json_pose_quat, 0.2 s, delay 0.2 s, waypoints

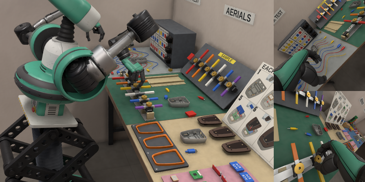R 419 7 74, 0 0 -100, 49 -87 0, 21, tips 15 29 124, 24 65 125, 7 66 126, -10 43 56, -22 42 51. L 399 500 173, 0 1 -100, -90 43 0, 50, tips 15 -14 125, 24 -79 125, 7 -80 125, -10 -40 66, -21 -39 59. Base. Camera -244 -1181 670, 45 79 -42, 88 -48 4
{"right": {"position": [0.419, 0.007, 0.074], "rotation": [0.002, 0.967, 0.256, 0.001], "gripper": 0.021, "thumb": [0.015, 0.029, 0.124], "index": [0.024, 0.065, 0.125], "middle": [0.007, 0.066, 0.126], "ring": [-0.010, 0.043, 0.056], "little": [-0.022, 0.042, 0.051]}, "left": {"position": [0.399, 0.500, 0.173], "rotation": [0.001, -0.534, 0.845, 0.003], "gripper": 0.050, "thumb": [0.015, -0.014, 0.125], "index": [0.024, -0.079, 0.125], "middle": [0.007, -0.080, 0.125], "ring": [-0.010, -0.040, 0.066], "little": [-0.021, -0.039, 0.059]}, "base": [0.000, 0.000, 0.000]}

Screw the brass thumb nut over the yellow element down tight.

{"right": {"position": [0.419, 0.006, 0.075], "rotation": [0.002, 0.751, 0.660, 0.001], "gripper": 0.033, "thumb": [0.015, 0.022, 0.124], "index": [0.024, 0.071, 0.125], "middle": [0.007, 0.071, 0.126], "ring": [-0.010, 0.041, 0.060], "little": [-0.021, 0.039, 0.054]}, "left": {"position": [0.399, 0.499, 0.173], "little": [-0.021, -0.039, 0.060]}}
